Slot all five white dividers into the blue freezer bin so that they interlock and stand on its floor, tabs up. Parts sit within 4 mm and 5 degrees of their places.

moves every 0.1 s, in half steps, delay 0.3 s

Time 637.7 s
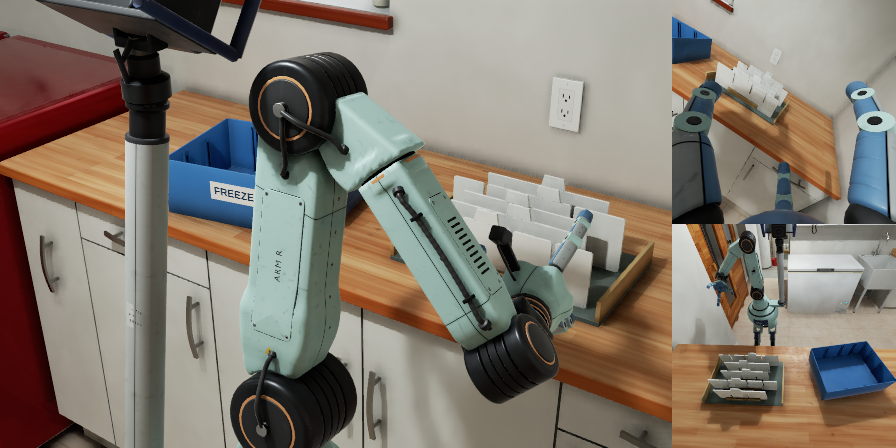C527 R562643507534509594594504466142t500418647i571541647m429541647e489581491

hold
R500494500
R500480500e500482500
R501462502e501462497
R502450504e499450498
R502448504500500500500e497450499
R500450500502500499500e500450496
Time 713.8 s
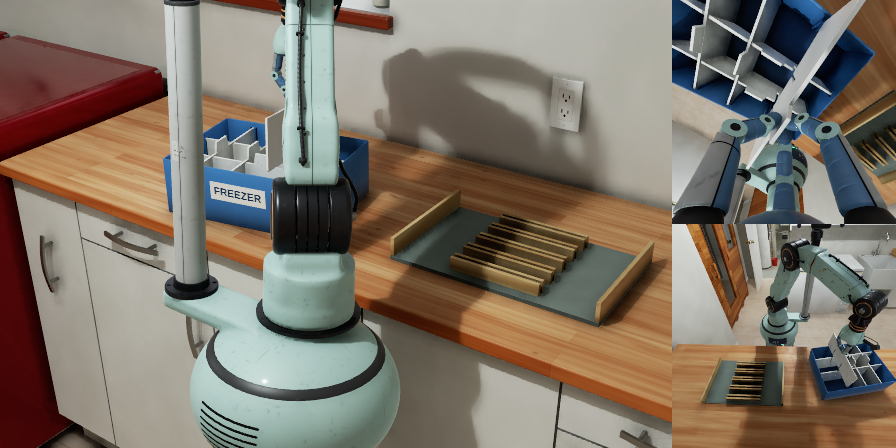C527 R475652697494600497590504457001t500489646i505504646m494504646e486573614

R501514502
R498520496
R496528493504500498500
R494536489505500497500
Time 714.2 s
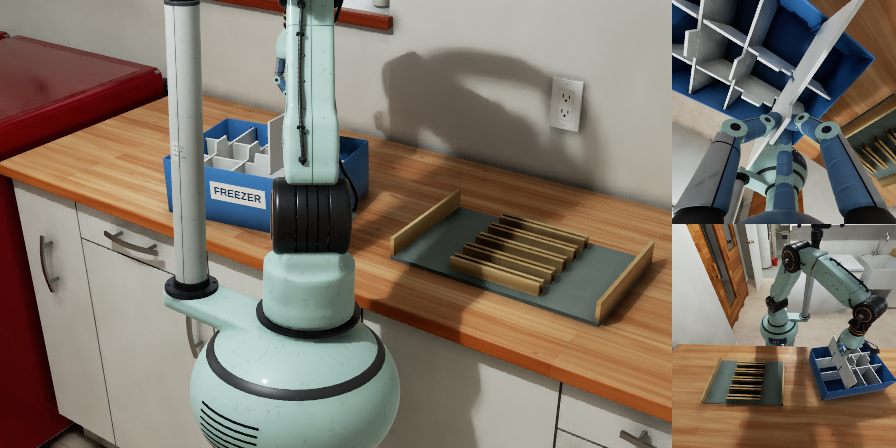C527 R476655699494600497590504457001t500489646i505504646m494504646e487574616

R494542488507500496500
R495544491507500496500
R497542495506500499500
R499544498504500500500
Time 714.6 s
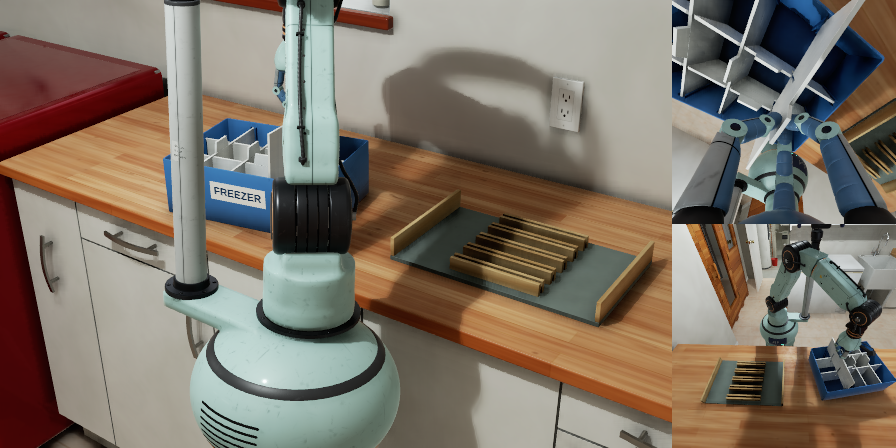C527 R475661698495600499590504457001t500489646i505504646m494504646e486574615

R500544500
R500548500
R499550498
R499542498
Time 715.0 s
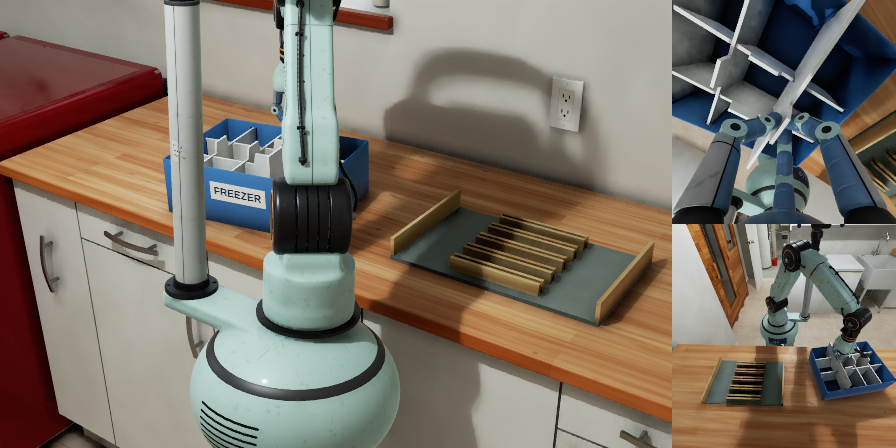C527 R474671696497600503590504457001t500489646i505504646m494504646e486574615

R500528500
R498518501
R498510501
hold
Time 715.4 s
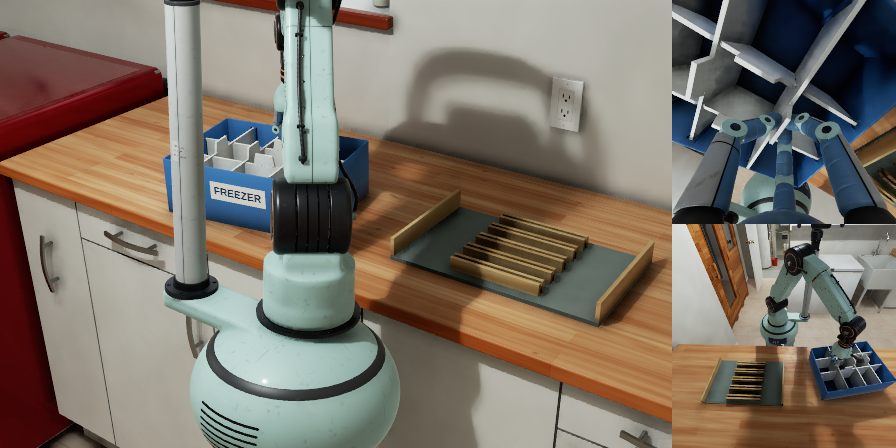C527 R474681696497600503590504457001t500489646i505505646m494504646e485576619

hold
Rt500509496i491494494m510494494
Rt500499500i499500500m501500500
R498500501t500498500i502501500m498501500
R498498501t500496500i503502500m496502500
R500486500t500490500i510505500m490505500
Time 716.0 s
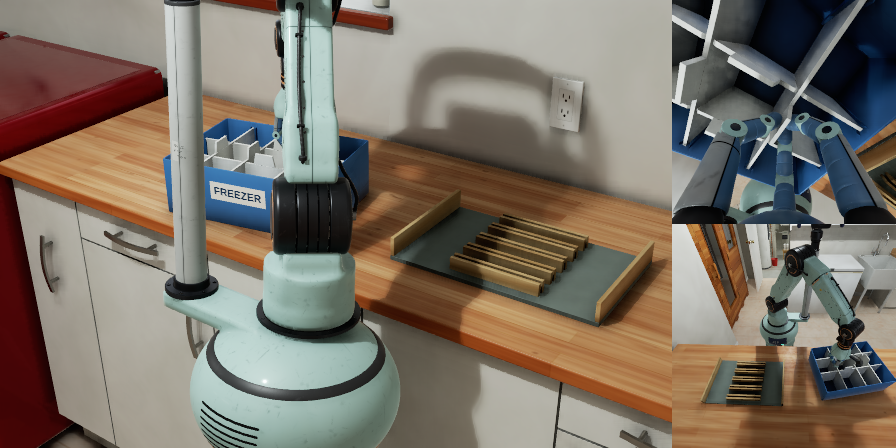C527 R474683696497600504590504457001t500489646i505505646m494505646e485577620

R500470500t500478500i523511500m478511500
R500444500t500477500i527513500m474513500
R498420496i520510500m481510500
R487396484i510505500m490505500
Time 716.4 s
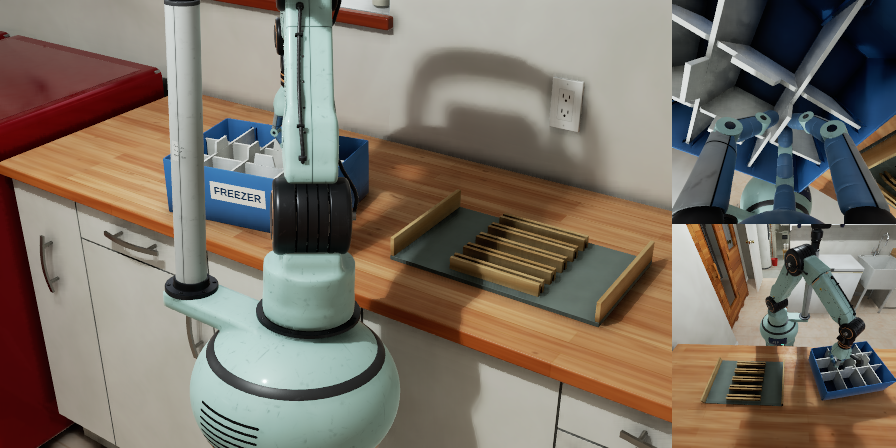C527 R474681696497600504590504457015t500482647i511509646m488509646e485576619

R476388467m497501500
R471398461
R472418463
R480446474
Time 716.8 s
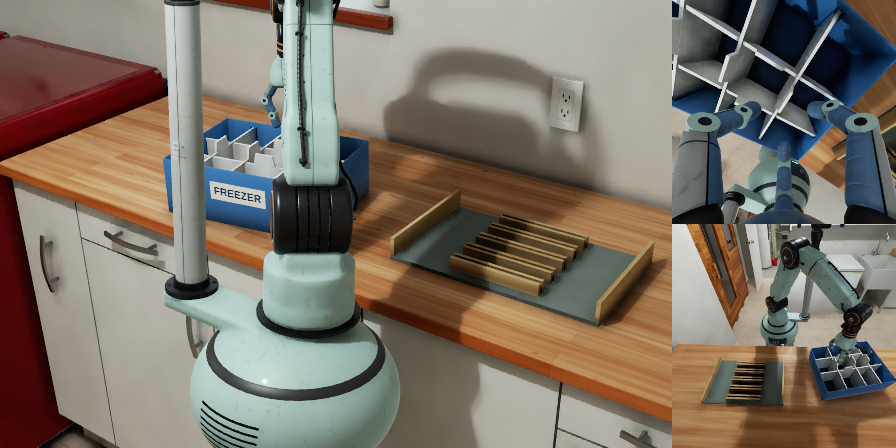C527 R472663694497600504590505457061t500462647i533520646m467519647e486572612

R487466484
R494484492
hold
hold
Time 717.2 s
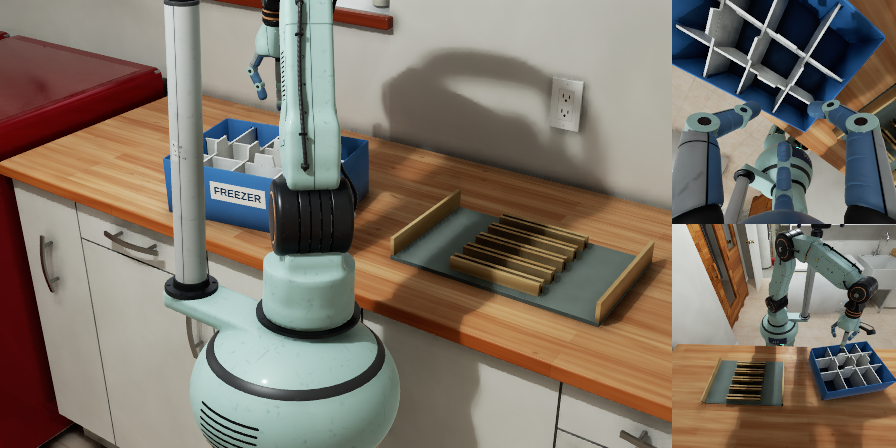C527 R467647687497600504590505457061t500462647i533520646m466519647e485567601

hold
hold
hold
hold
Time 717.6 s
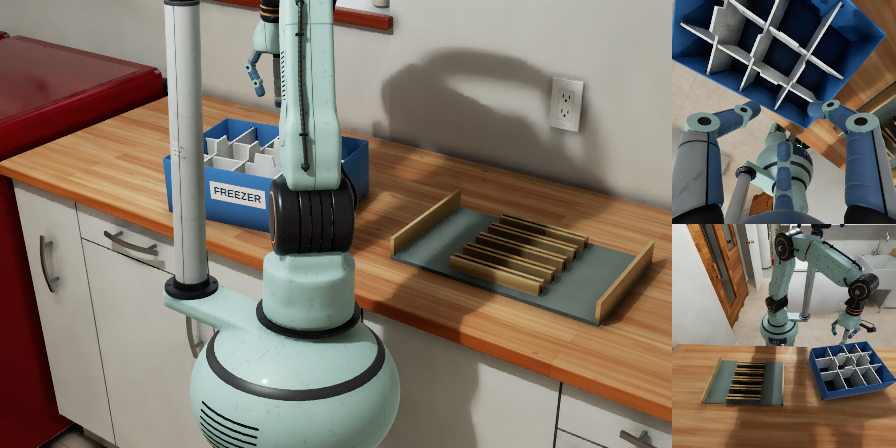C527 R467646686497600503590505457061t500462647i533519646m466519647e485566600

hold
hold
hold
hold
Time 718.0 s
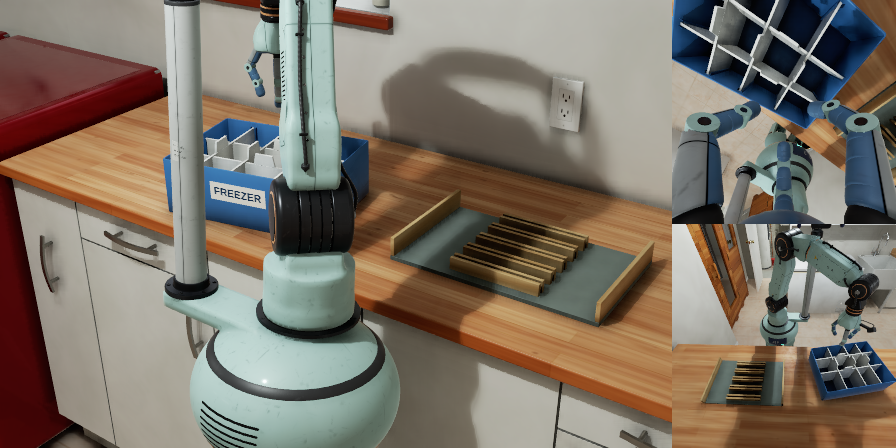C527 R467646686497600503590505457061t500462647i533519646m466519647e485566600

hold
hold
hold
hold
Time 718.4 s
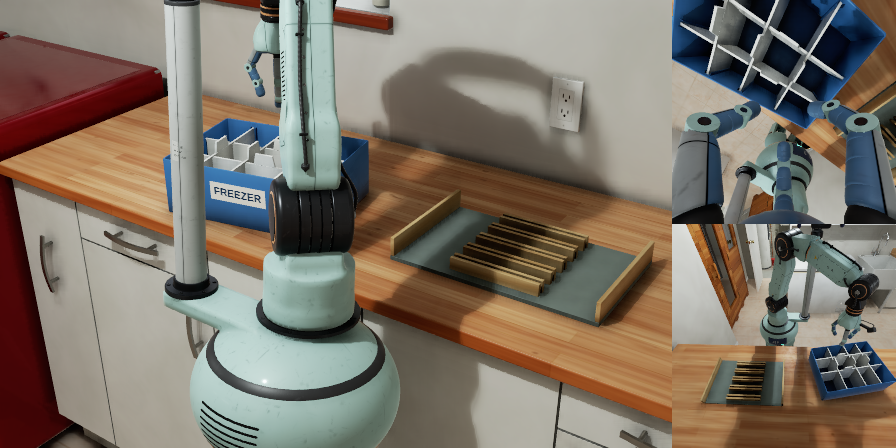C527 R467646686497600503590505457061t500462647i533519646m466519647e485566600

done
